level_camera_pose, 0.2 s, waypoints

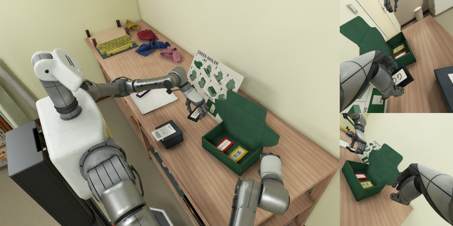R 254 805 520, 15 88 45, 28 -47 84, 16, tips 16 34 134, 25 66 135, 6 67 135, -11 68 131. L 24 888 935, 0 100 0, -78 0 63, 54, tips 13 -15 134, 25 -86 135, 6 -85 135, -12 -84 131. Base. Camera 1016, -9 68 73, 99 13 0
R563701380515588545528453584016t500500500i500500500m500500500r500500500 L506722484500600500422500563054t500500500i500500500m500500500r500500500 B500500500

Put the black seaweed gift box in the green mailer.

Rm500501500 L514721473499600500430499571039t501491499i500505499m500503500r500502500
